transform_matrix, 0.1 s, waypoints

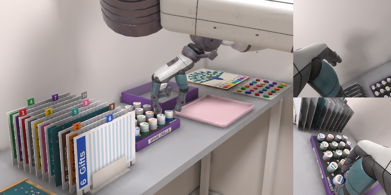R 780 -141 874, 0 0 -100, 75 66 0, 26, tips 21 26 153, 22 89 155, 9 55 86. L 832 66 1325, 0 0 -100, -100 0 0, 119, tips 22 14 152, 30 -130 154, 6 -130 154. Camera 145 890 1325, 54 -78 -33, -82 -57 0
right matrix: -0.659 0.752 0.004 0.780 0.752 0.659 0.000 -0.141 -0.003 0.003 -1.000 0.874; gripper: 0.026; thumb: 0.021 0.026 0.153; index: 0.022 0.089 0.155; middle: 0.009 0.055 0.086
left matrix: 0.000 -1.000 0.000 0.832 -1.000 0.000 0.000 0.066 0.000 0.000 -1.000 1.325; gripper: 0.119; thumb: 0.022 0.014 0.152; index: 0.030 -0.130 0.154; middle: 0.006 -0.130 0.154

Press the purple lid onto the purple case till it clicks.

right matrix: -0.655 0.755 0.003 0.779 0.755 0.655 -0.001 -0.141 -0.003 0.001 -1.000 0.891; gripper: 0.024; thumb: 0.021 0.027 0.153; middle: 0.008 0.054 0.093
left matrix: 0.000 -1.000 0.000 0.831 -1.000 0.000 0.000 0.065 0.000 0.000 -1.000 1.325
